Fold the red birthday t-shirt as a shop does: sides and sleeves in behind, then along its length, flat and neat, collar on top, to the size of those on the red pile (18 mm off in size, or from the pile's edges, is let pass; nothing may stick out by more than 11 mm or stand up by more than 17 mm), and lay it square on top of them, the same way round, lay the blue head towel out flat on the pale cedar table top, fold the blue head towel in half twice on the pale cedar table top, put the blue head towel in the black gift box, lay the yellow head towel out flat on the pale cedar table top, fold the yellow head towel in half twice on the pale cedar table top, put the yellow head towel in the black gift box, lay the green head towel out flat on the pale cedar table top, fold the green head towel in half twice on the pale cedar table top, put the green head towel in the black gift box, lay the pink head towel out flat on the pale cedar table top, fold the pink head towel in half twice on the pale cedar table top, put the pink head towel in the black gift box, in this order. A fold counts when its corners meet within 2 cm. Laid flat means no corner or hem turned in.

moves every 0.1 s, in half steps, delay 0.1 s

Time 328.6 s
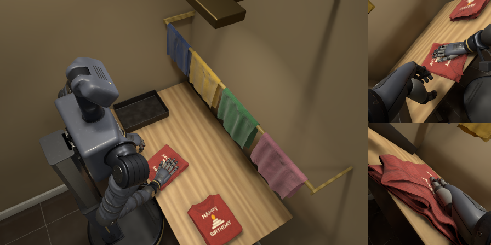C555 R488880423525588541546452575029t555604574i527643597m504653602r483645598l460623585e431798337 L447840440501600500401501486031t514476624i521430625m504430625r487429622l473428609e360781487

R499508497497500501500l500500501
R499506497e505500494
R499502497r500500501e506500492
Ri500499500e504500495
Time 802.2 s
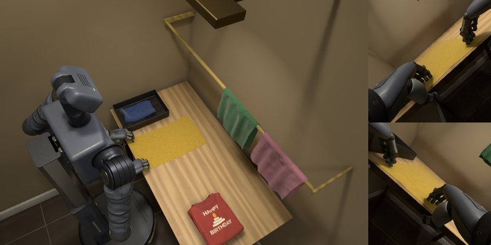C555 R454867428532591528567458561041t515519624i521575626m504575625r488576621l472578609e444811324 L430867470541591511412542478042t515482624i521425625m504425626r487424622l472422609e324792445

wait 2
Rm501500500
R500502500
L500502500
R500504500
hold
L502502501
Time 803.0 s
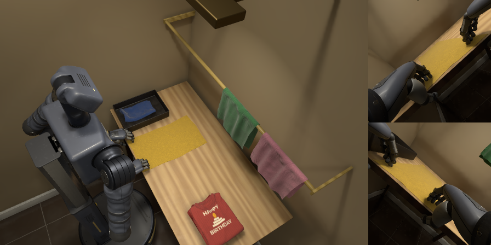C555 R454867428532590528567457561041t515519624i521575626m504576625r488576621l472578609e444811324 L430867470541590511412543479042t515482624i521425625m504425626r487424622l472422609e324792445

hold
Rm499500500 L500502500m501499500
hold
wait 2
R501504498503500499500m500499500 L498502499501500498500t500499500i500501500m500501500r500501500
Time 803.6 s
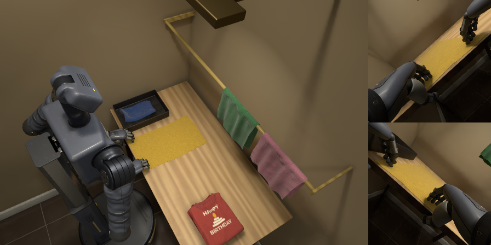C555 R453867428532590528567457561042t515519624i521575626m504576625r488576621l472578609e444811324 L430868470541590511412543478042t515482624i521425625m504424625r487424622l472422609e324792445

R499504497504500497500m501500500r500498500l500498500 L496502498501500494500i500499500r500503500l501502500
R495504496505500494500t500505500i500497500m500499500r500495500l500494500 L496504498502500492500t500494500i500502500m500502500r500506500l501505500
R491504496506500492500t500502500m500497500r500498500l500498500 L495504497502500490500t500498500i500503500m500504500r500502500l500502500
R491504496506500492500t500503500m500499500r500496500l500497500 L494504495503500488500t500495499i500503500m500502499r500503500l500504500
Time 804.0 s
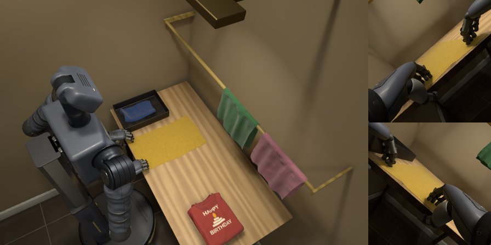C555 R453868427535588532565453559040t515521624i521575626m504576625r488572621l472574609e444811324 L430868470546588512414547479039t515479625i521425625m504424626r487428622l473426610e324792444

R491504496508500493500t500507499i500494499m500497500r500497500l500497500 L492504494503500488500t500499500i500502500m500503500r500499500l500501500
R491504496509500491500t499500500i500498500m500499500l500497500 L492504494503500488500t500497500m500501500r500503500l500503500
R491504496509500491500t500504499i500495499m500498499r500498500l500497500 L493502497503500488500t500493499i500504500m500502500
R493504497509500491500t500498501i500497500m500497500r500501500l500501500 L493502497501500487500t500499500i500501500m500501500r500503500l500503500
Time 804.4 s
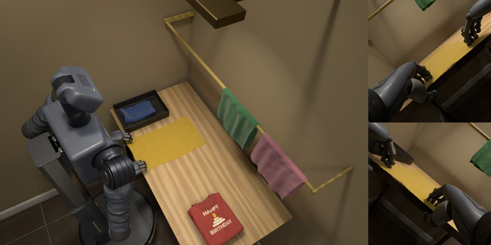C555 R451868426542583537562444556034t515524624i521573626m504574625r488569621l472571609e443811325 L428868469554583514420556481032t515475624i521428625m504426626r487430622l472428610e325792440

R492504498509500491500t500502500i500498500m500499500r500499500l500499500 L493502497501500489500t500495499i500504499m500503499r500503500l500503500
R490502498505500494500t500507499i500495499m500499500 L493502497502500492500t500503501i500502500m500503500r500499500l500499500
R491500496502500496500t500499500i500498500m500499500 L495500496t500499500i500502500m500501500r500502500l500501500
R495500497t500503500i500497500r500498500l500498500 L495500496501500498500t500493499i500504500m500502500l500502500
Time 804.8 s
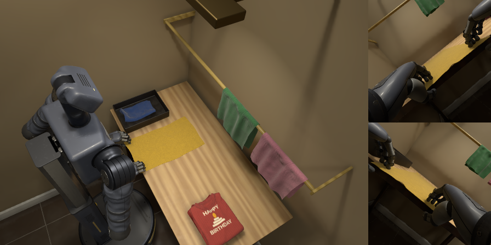C555 R450868426545579541559439553028t515528623i521571625m504572625r488568621l472570609e443811326 L427868468559579515423561481028t515473624i521430625m504429625r487431622l472430610e325792439

R496500498t500497501i500498500m500498500r500501500l500501500 L496500498t500499500i500501500m500501500r500503500
Rt500502500m500499500r500499500l500499500 L498500499t500503500i500501500m500503500r500498500l500499500
R498500499t501509498i500494499m500497500r500498500l500498500
Rt500501500i500498500m500500501
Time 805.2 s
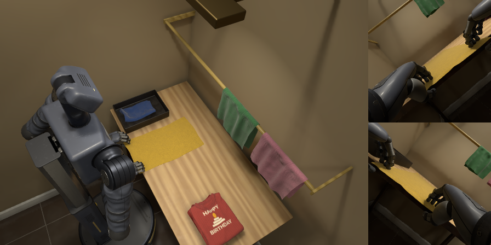C555 R449868426546579541559439553026t515529624i521570625m504571625r488567621l472569609e442811326 L427868468560579515424562481027t515473624i521431625m504430626r487432622l472430610e325792438

Rt500505499i500495499m500498500r500498500 Li500501500
Rt499493501i500499500m500498500r500503500l500503500
Ri500498500 Li500501500
Rm500497500 Lm499502499
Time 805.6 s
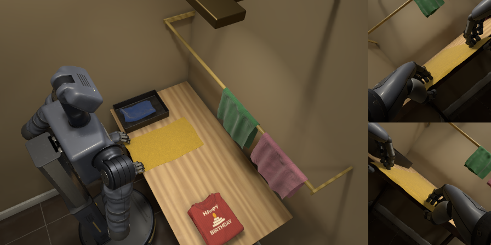C555 R449868426546579541559439553025t515530624i521569625m504570626r488567621l472569609e442811326 L427868467560579515424562481028t515474624i521431625m504430626r487431622l472430610e325792438

Rt500499501i500499500m500499500r500496500l500496500 Lm499501500r500505500l500504500
R502500501t501506499i500497499m500498499 L502500501t500495499i500503499m500502499r500506500l500505500
R501498503t500504500i500494499m500494499r500495500l501495500 L502498501t500497500i500505500m500505500
R503496504t500504500i500495500 L502496501
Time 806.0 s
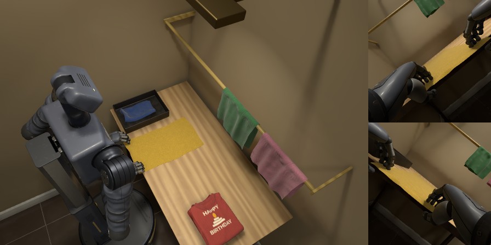C555 R449868426546579541559439553023t515530624i521568625m504568625r488564621l472566609e442811326 L427868468560579515423562481024t515472623i521433625m504432625r487436622l472434610e325792438

R503496504t500502501i500496500m500495500r500496500l500496500 L503494499t500498501i500504500m500504500r500503500l500503500
R502496501t500503500i500496500m500495500 L503494499i500505500m500505500
R502494501t500504500i500495500m500495500r500495500l500496500 L504494500t500497500i500505500m500505500r500505500l500505500
R503494504t500504500i500495500m500495500l500497500 L504494502t500496500i500505500m500505500
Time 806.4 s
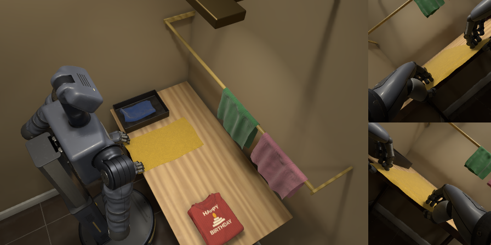C555 R449867426546579541559439553016t515532624i521563625m504563625r488561621l472563609e443811326 L427867467560579515423561481017t515470624i521438625m504437625r487439622l472437610e324792438

R503492504t500504500i500495500m500495500r500495500l500496500 L504492502t500496500i500506500m500505500r500506500l500506500
R503492504t500504500i500495500m500495500r500495500l500496500 L504492502t500496500i500505500m500505500r500506500l500506500
R502494501t500504500i500495500m500495500r500495500l500495500 L503494499t499496500i500506500m500505500r500506500l500506500
R502496501t500504500i500495500m500495500r500495500l500495500 L501496498t499496500i500506500m500506500r500506500l500506500
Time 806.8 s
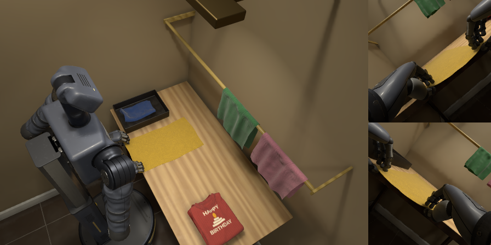C555 R450865427546579541559439553004t515537624i521557626m504556625r488555622l472558609e443811325 L428865468560579515423561481006t516465624i521445626m504443626r487446622l472444610e324791438

Rt500504500i500495500m500495500r500495500l500495500 Lt500496500i500506499m500506500r500506500l500506499
Rt500505500i500494500m500494500r500495500l501495500 Lt500495500i500507498m500506500
Rt500507500i500494499m500493500r500496500l501495500 Lt500494500m500506500
Ri500494498m500493499 Lt500493499
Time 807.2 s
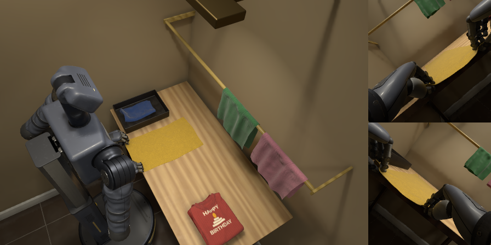C555 R450865427546579541559439553000t515537626i522552626m503552627r488548622l472551609e443811325 L428865468560579515423562481000t515463625i522449626m503450627r487452622l472451609e324791438

Rt500512496i499494498m501495497 Li499502499m501503498
Rt501519493i498490496m501493495 Lt501488496i499506498m501505497
Rt502525491i498487495m501491495 Lt502481493i499510496m501507496
Rt502524491 Lt502479492i499512495
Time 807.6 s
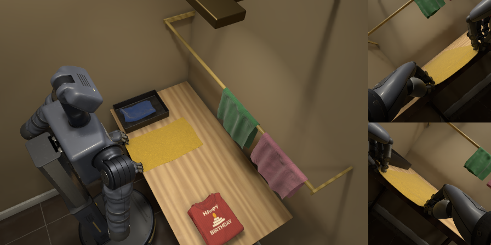C555 R450865427546579541559439553000t515538626i521550626m503552627r488547622l473549609e443811325 L428865468560579515423562481000t515461625i522449626m504450626r487453622l472451609e324791438

hold
hold
R504496502499500502500 L505494503499500502500
R506488505498500504500 L508486506498500504500
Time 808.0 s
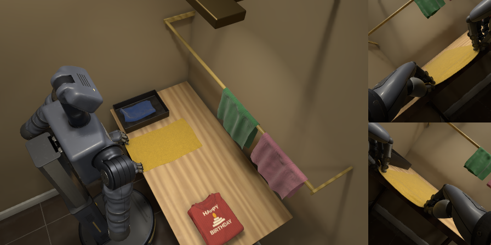C555 R450865427546579541559439553000t515540626i522550625m503550626r488547622l473549609e443811325 L428865468560579515423561481000t515460625i522449626m504451626r487453622l472451609e324791438

R512478508497500507500 L514478509498500508500
R517470510494500508500 L521468512498500510500t501485495i498509497
R525462512491500509500 L525462512497500512500t501486495m501506497
R529458514491500509500 L529458514496500514500t501490497i498507498m501504498
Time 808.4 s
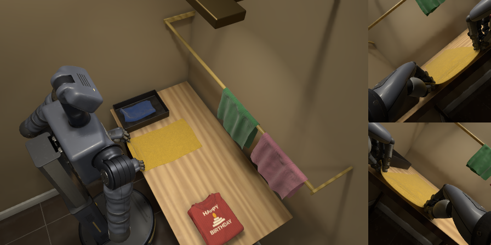C555 R454859429541584537562445556000t515540625i522550625m503549626r488547622l473549609e443810323 L432859470554583513419555480000t515460625i522449626m504451626r487453622l472451609e322790442

R530458516491500509500 L532456517496500514500m501504498
R532458517491500509500 L532458517497500512500
R533458520494500508500 L534458518498500510500
R534458518494500508500 L534458518498500510500
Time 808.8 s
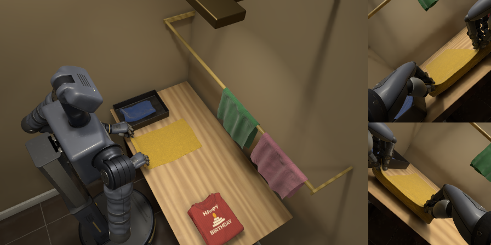C555 R460850432535588532566453559000t515541625i522550626m503549626r488547622l473549609e445810323 L439850473546588511414547479000t515461625i521449626m504451626r487453622l472451609e323791450

R534460518494500508500 L534460516498502510500
R534460518494498508500e522506519 L536462517498502510500
R535462519493498506500e527508523 L537462520499500511500
R539464520493500506500 L537462520498500510500
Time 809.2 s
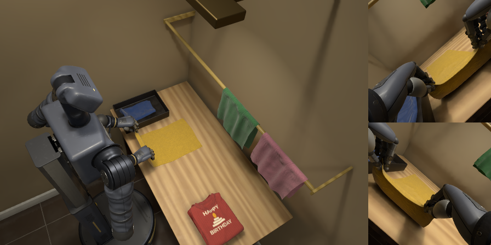C555 R467842436529592527567460562000t515541625i522550626m503549626r488547622l473549609e449812327 L446842477539592510411540479000t515461625i521449626m504451626r487453622l472451609e327793460

R539464520494500508500 L537464520498502510500
R537464520494498508500 L537464520498502508500
R539468520492500507500 L539466520498500510500
R541470521494500508500 L541468521498500510500
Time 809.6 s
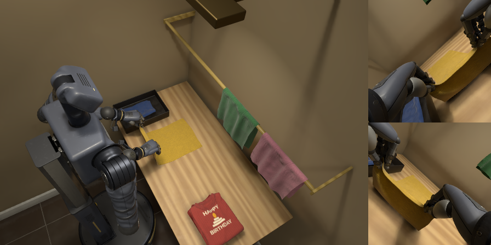C555 R474835440525594524569466564000t515541625i522550626m503549626r488547622l473549609e452813332 L453835481533594508408534479000t515461625i521449626m504451626r487453622l472451609e333796468

R541468521494500508500 L541468521496500509500
R543466522494500508500 L543468522496500509500
R544468523494500508500e540504547 L544468523496502509500
R544470523495500511500 L544470523495502511500
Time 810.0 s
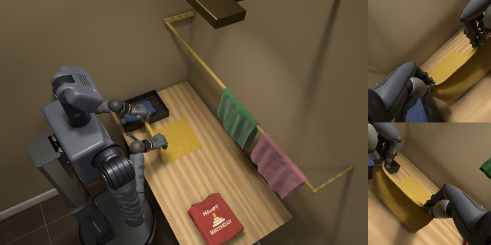C555 R484828445518597519571474565000t515541625i522550626m503549626r488547622l473549609e460815343 L463828486525597505406526478000t515460625i521449626m504451626r487453622l472451609e348801481

R544474523495500511500 L544474523495500511500
R544480523496500509500e553494542 L545480521496500509500
R544486523494500508500e567486536 L544488523496500509500
R545494521494500508500e555486532 L544494523496500509500
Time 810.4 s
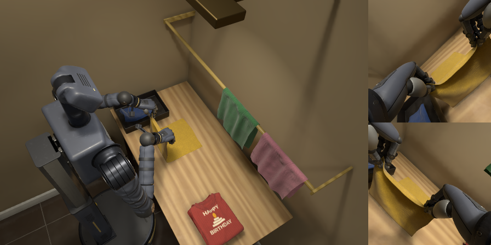C555 R493823450511598515573482566000t515541625i522550626m503549626r488547622l473549609e471814352 L472823491518598501404518477000t515460625i521449626m504451626r487453622l472451609e363802488

R546504524495500511500 L544502523496500509500
R544514523495498511500 L544512523493502510500
R544518523496498509500 L544520523493502510500
R544524523496500509500 L544524523494500508500
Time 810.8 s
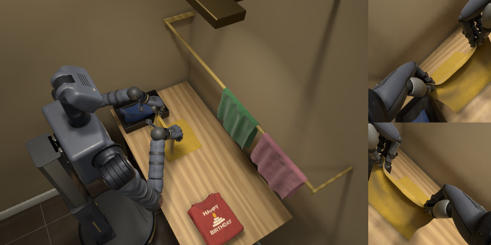C555 R501825454504599511573490568000t515541625i522550626m503549626r488547622l473549609e476812357 L480825495511599497403510478000t515460625i521449626m504451626r487453622l472451609e373803491

R544528523496500509500 L544528523496500509500
R544530523498500510500e537482515 L544530523496500509500t501488496i499508497m500505498
R543532522498500510500e548476511 L543532522496500509500t501486495i499509497
R542532519496500509500e538480513 L541532521497500507500t501484494i499510496m500506497
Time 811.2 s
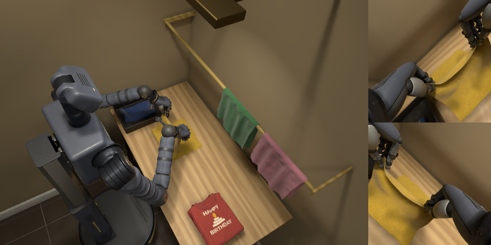C555 R511831459497600508573497568000t515541625i522550626m503549626r488547622l473549609e482810362 L489831500504600493403502477000t515460625i521449626m504451626r487453622l472451609e384802493

R540530519497500507500 L539530520496500505500t502482494
R537530520497500505500 L535530519496500505500t502481493i498512496m501507497
R535532519498498504500 L535532519497500505500t502481492m501507496
R535534519498498504500e526484516 L535534519497502505500
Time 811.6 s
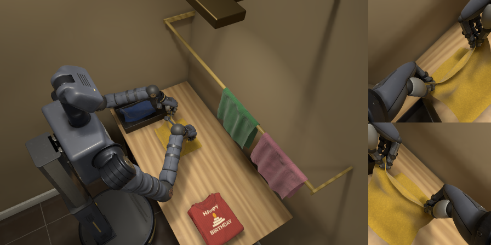C555 R520839464491599505573503568000t515541625i522550626m503549626r488547622l473549609e489806367 L498839505499599490403496478000t515460625i522449626m504452626r487453622l472451609e397801493

R535536519497500505500e534478516 L535536519498502504500i498512495
R536536517497500505500e526480519 L535536519498500504500
R530534516499500506500 L530534516498500504500
R523528513500500504500 L523528513498500504500
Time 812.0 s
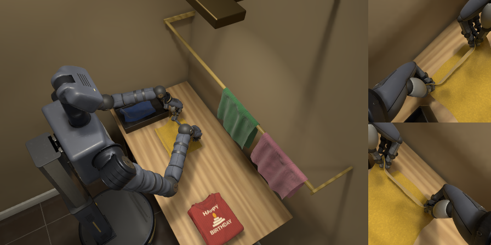C555 R526846467487599503572507569000t515541625i522550626m503549626r488547622l473549609e494802370 L505846508496599488403493479000t515460625i521450625m503452626r487453622l472451609e404799493

R516520508499500502500 L515522509
R513514506 L511514505499500502500t502483494i499510496m501505497
R505508503500500500500 L505506503t501488496i500507497m501504498
L502502501t501490497i500506498
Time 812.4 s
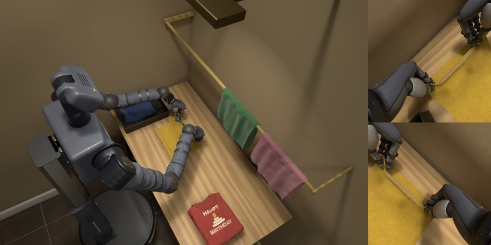C555 R529851469485599503572509569000t515541625i522550626m503549626r488547622l473549609e495801374 L508850510493599487403491479000t515460625i520450625m503452626r487453622l472451609e410797492

hold
Lt501489497m501504498
R500500500
hold
hold
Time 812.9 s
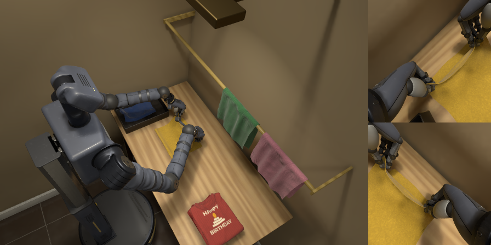C555 R529851469485599503572509569000t515541625i522550626m503549626r488547622l473549609e494801374 L508850510494599487403491479000t515460625i521449626m504452626r487453622l472451609e411797492

hold
R500498500497500501500 L500498500499500502500
R502498501496500505500 L502498501499500506500
R504498502494500508500 L504498502498500508500
R505496503491502509500 L505498503497498512500
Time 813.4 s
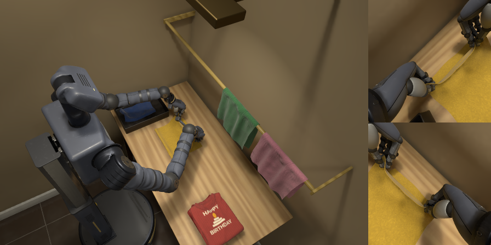C555 R529850469484599501572511569000t515541625i522550626m503549626r488547622l473549609e495800375 L508850510492599487403489479000t515460625i521449626m504451626r487453622l472451609e412797492

R507496503489502510500 L507496503498498514500
R507496503486500511500 L505496504499500517500
R508494502486500511500 L505496504498500519500
R508494502486500511500 L506494505498500519500
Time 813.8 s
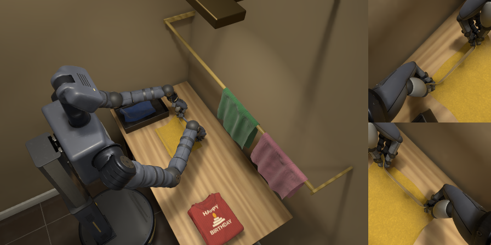C555 R530850470476597494571522567000t515541625i522550626m503549626r488547622l473549609e497797380 L509850511482597485405479478000t515460625i521449626m504451626r487453622l472451609e418793493

R505496503487500514500 L507494503498498519500
R506496501488502512500 L505496503499498517500
R506496501489502510500 L505496504498500514500
R506496501489500508500 L503496504499500513500
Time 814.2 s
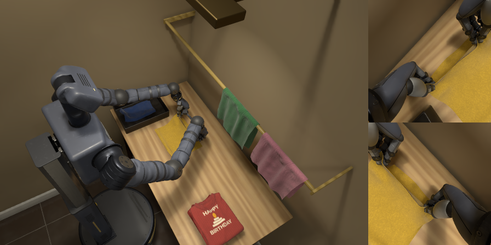C555 R532849470468593485569534564000t515541625i522550626m503549626r488547622l473549609e499792387 L510849511469593482409466478000t515460625i521449626m504451626r487453622l472451609e427787492

R504496500490500507500 L501496503499500511500t501489496
R502496501494500504500 L501498503498500508500t500490497
Lt501488496i499508497
R501500498499500502500 Lt501486495i499509496m500505497
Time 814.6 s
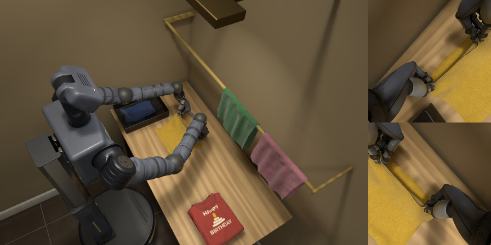C555 R532848470463590479567542561000t515541625i522550626m503549626r488547622l473549609e500788392 L510848512462590481412458479000t515460625i521449626m504451626r487453622l472451609e433783492

Lt501485494i499510496m500506497
Lt501483494i498511496
Lt501481493i498511496m501507497
Lt501480492i498512495
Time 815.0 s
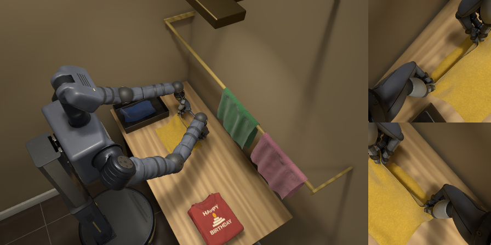C555 R532848470462590479567543561000t515541625i522550626m503549626r488547622l473549609e500788393 L510848512462590480412458479000t515460625i521449626m503452626r487453622l472451609e433782491

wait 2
Li499513495m501507496
Lt502481493
R503502499 L501502503
R504506500501502498500 L504504502501498498500
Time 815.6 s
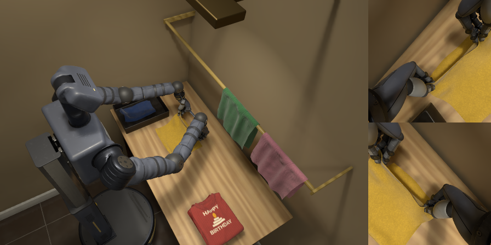C555 R532848470462590479567543561000t515541625i522550626m503549626r488547622l473549609e500788393 L510848512462590481412458479000t516459625i522449626m503453626r487453622l472451609e433782491

R506508501 L505506503
R506512501503502499500 L505510503499498497500
R508514502503502499500 L509514504499496497500
R508518502503504499500 L509516504499496497500
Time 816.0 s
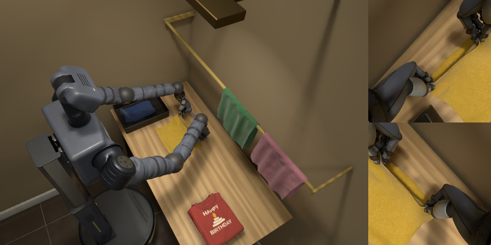C555 R534850470462591481568541560000t515541625i522550626m503549626r488547622l473549609e500787393 L511850513463591479412459477000t516459625i522449626m503453626r487453622l472451609e435781490

R508518502504504500500 L507516503499496497500
R506518501505504498500 L505518503500496496500
R504518500504504497500 L504518502500496496500t500486495i498510496m502504497
R504518500504504497500 L500520500500496496500t500491497i498508497m502503498
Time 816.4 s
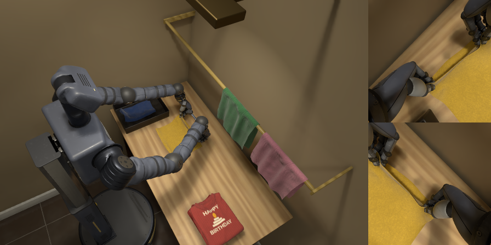C555 R535854471463591484570539560000t515541625i522550626m503549626r488547622l473549609e499788393 L513854513466591478411461475000t516459625i522449626m503453626r487453622l472451609e437780489

R503518499504504495500 L500520500501496494500
R503520499505504494500 L498520499502498492500
R503518499505502494500 L498516499503498495500
R499516497503502495500 L498514499503498495500
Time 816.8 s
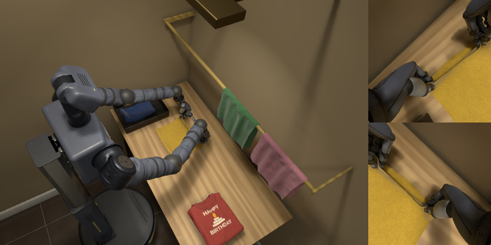C555 R536858471465593488573535559000t515541625i522550626m503549626r488547622l473549609e498790392 L513858513471593478410465473000t516459625i522448626m504452626r487453622l472451609e435782489

R499510497502502496500 L500512500
R500508500 L499510502501498498500
hold
L500500500501500498500
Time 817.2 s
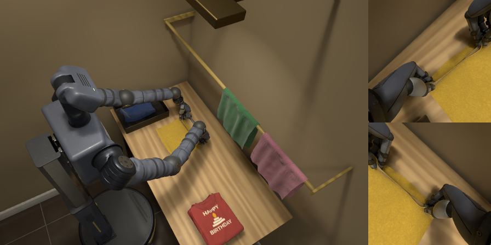C555 R536860471467594490574533559000t515541625i522550626m503549626r488547622l473549609e497791391 L513860513473594478410467471000t516459625i522448626m504452626r487453622l472451609e434784488

hold
L498500499
hold
hold
hold
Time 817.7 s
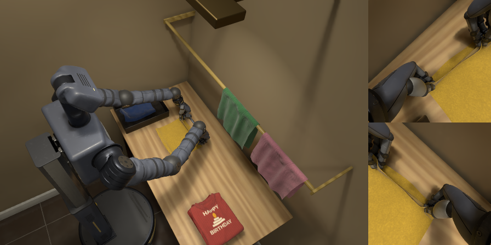C555 R536860471467594490574533559000t515541625i522550626m503549626r488547622l473549609e497791392 L513860513474594479410468471000t516459625i522448626m504452626r487453622l472451609e433785488

R500500500501500498500
R500500500502500496500 L500500500501500498500m500504498
R500500500504500497500t501515495i498493497m501497498r500502500l499503500 L500500500502500496500t500494498i499505498m500501498r500498500l500498501
R502498501504500495500t500507498i498498499m501501499r500504500l500504500 L502498501503500495500t499498499i499502499m500498499r500495500l500496501
R504498502505500494500t500493499i499509500m501511500r500510500l500509500 L504498502502500492500t499507499i500491500m500489499r500488500l500489501
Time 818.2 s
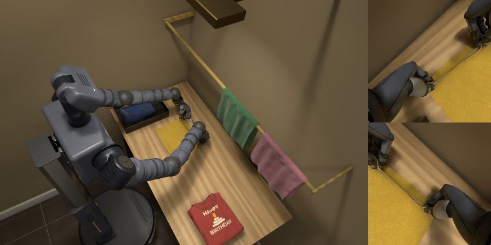C555 R536860471469595491575530559000t515541625i522550626m503549626r488548622l472550609e497792390 L513860513475595479409470471000t516458625i522447626m504451626r487452622l472449609e432786488

R504498502505500494500t500500499i499502500m501503500r500505500l500504500 L505498503502500492500t499502500i500499499m500495499r500494500l500495500
R505500503505500494500t501491499i500511499m500510500r500508500l500508500 L505500503502502492500t499511499i500491498m500488499r500489500l500490500
R505500504505500494500t500497499i500505499m500502499r500504500l500504500 L506498501503502493500t500504500i500497499m500496500r500496500l501496499
R506498505506500492500t500490500i500511500m500510500r500509500l500509500 L508498502504500491500t500509500i500491500m500491500r500491500l500494499
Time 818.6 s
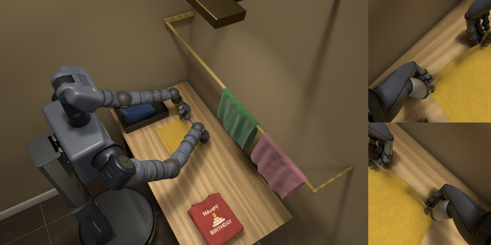C555 R537860472474596495576524560007t515536624i521558625m504558626r488557622l472558609e496794388 L515860514481596481407476471009t515465624i521441625m504441625r487441622l472440610e430788489

R507498503506500492500t500497500i500503500m500503500r500505500l500505500 L509498504503498488500t500504501i500496501m500496501r500496500l500495500
R509498504507500490500t500491500i500507500m500508500r500509500l500509500 L509498504503498488500t500507500i500493500m500493500r500493500l500491500
R512496508508502488500t500496500i500502500m500503500r500504500l500505500 L511498505503498488500t500504500i500497500m500497500r500497500l500494500
R512498508510502489500t500492500i500507500m500507500r500508500l500508500 L513498506504498486500t500506500i500494500m500495500r500494500l500493500
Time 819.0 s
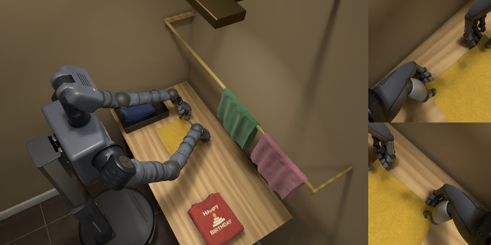C555 R539860473479598499577517561018t515530624i521564625m504564625r488564622l472565609e496795387 L516860514487598483406483470021t515471625i521435625m504435625r487434622l472433609e428789488

R513500506510502487500t500497500i500503500m500503500r500503500l500504500 L513500506505498485500t500503500i500497500m500497500r500497500l500497500
R513504506512502484500t500495500i500505500m500505500r500505500l500505500 L513504506507498481500t500504500i500496500m500496500r500496500l500496500
R513508506512502484500 L513508506507498481500
R511512505511502485500 L510512507506498483500
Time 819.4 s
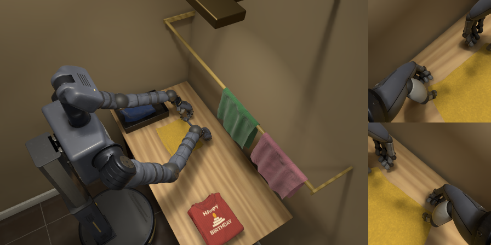C555 R543860475491599508579503561032t515523624i521571625m504571625r488571622l472573609e494797384 L520860516501599488405497468032t515477624i521429625m504429625r487429622l472426609e425793488

R509512504508502488500 L508512506504498486500
R505500503504502495500 L505502504
R502486501500500500500 L502486501500500500500
R500476500498500504500e513492495 L501476498498500504500
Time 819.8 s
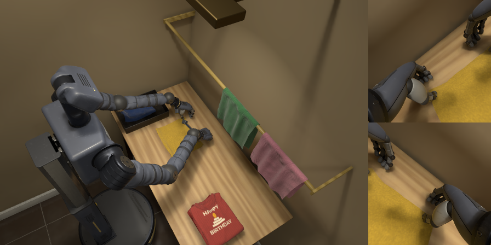C555 R544862476497599513580495560035t515522624i521572625m504572625r488572622l472574609e493798384 L522862517508599490406504467035t515478624i521428625m504428625r487428622l472426609e424793487

R500472500498500504500 L501472498500500504500
R500472500498500504500 L500474500500502504500
R498478499496500503500 L498478499498502504500
R496480498496500503500 L496480498498500504500
